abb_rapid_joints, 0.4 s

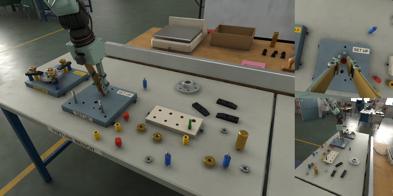R joints -27 49 89 -9 33 34, 864 401 79, 19 0 -98, 1 -100 0, 23. Torso joints 159. Base. Camera 287 -204 579, 69 43 -58, 50 -86 -5
MoveAbsJ [-27.5,48.9,89.0,-9.3,32.7,34.4], vmax, fine, tool0;
g_MoveTo 22.6;
Set_torso [158.6];
Set_base [0.0,0.0,0.0];

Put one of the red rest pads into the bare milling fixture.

MoveAbsJ [-27.5,50.0,89.4,-9.7,31.2,34.9], vmax, fine, tool0;
g_MoveTo 12.3;
Set_base [0.0,0.2,0.0];
